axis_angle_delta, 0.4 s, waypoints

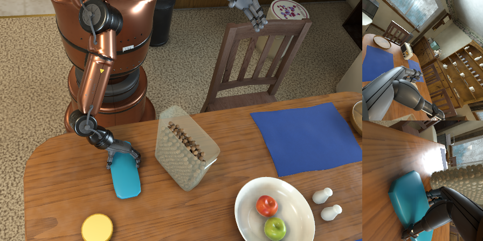R 603 -39 765, 44 -1 -90, 1 100 0, 81, tips 12 -8 104, 17 89 104, 3 87 105, -10 84 102. L 518 270 1292, 96 -28 4, -28 -88 38, 81, tips 13 10 103, 18 -89 104, 3 -89 105, -11 -90 102. Camera 1055 -130 1747, -49 28 -82, 27 95 16

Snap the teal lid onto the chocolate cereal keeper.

right position: 0.4 -0.7 4.3; rotation: -0.05 -0.18 0.98 0.5; gripper: 6.9; thumb: 0.0 1.0 0.2; index: 0.0 -0.7 0.2; middle: 0.0 -0.4 0.0; ring: 0.0 -0.1 0.0
left position: 0.0 0.0 0.0
